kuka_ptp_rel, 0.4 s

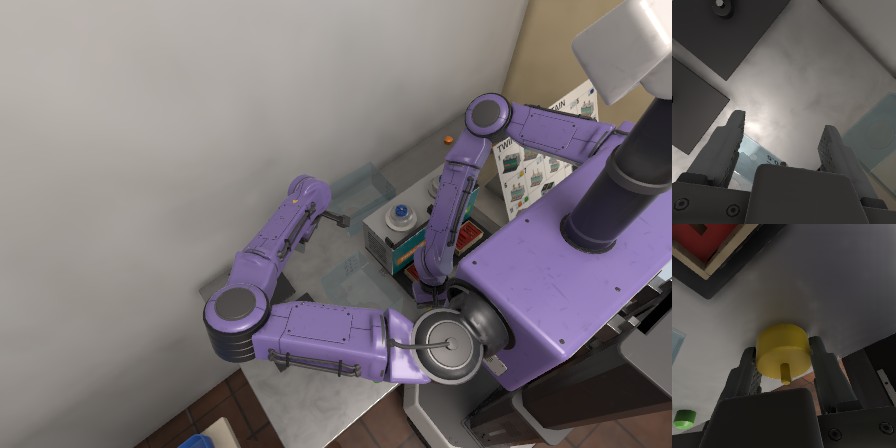R joints 87 -7 50 106 -78 -43 148, 186 90 22, -30 17 -94, -49 -87 0, 47. L joints 104 52 62 109 -78 -83 114, 521 244 184, 21 12 -97, 50 -86 0, 70. Torso joints 783. Base. Camera 5 389 1004, 50 -23 -83, -58 -80 -13

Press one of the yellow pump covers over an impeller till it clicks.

R: PTP_REL {A1 2.85, A2 1.36, A3 1.77, A4 3.07, A5 1.69, A6 -1.16, A7 0.74}
R: GRIP(37.9)
L: PTP_REL {A1 -0.49, A2 2.88, A3 -0.43, A4 -1.08, A5 -0.32, A6 1.33, A7 -3.78}
